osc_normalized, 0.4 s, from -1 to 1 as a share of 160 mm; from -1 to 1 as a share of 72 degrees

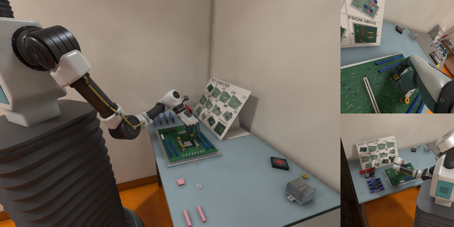R 418 -449 58, -1 -3 -100, -24 -97 4, 18, tips 14 30 124, 24 63 125, 6 63 126, -11 43 56, -22 41 51. Base. Camera -276 -680 510, 81 42 -41, 43 -90 -6

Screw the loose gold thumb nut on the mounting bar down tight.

[-0.007, -0.001, 0.000, 0.000, 0.003, 0.623, 0.59, 0.000, 0.000, 0.000, 0.000, 0.006, 0.000, 0.000, 0.006, 0.000, 0.003, -0.012, 0.035, 0.002, -0.013, 0.023, 0.000, 0.000, 0.000]
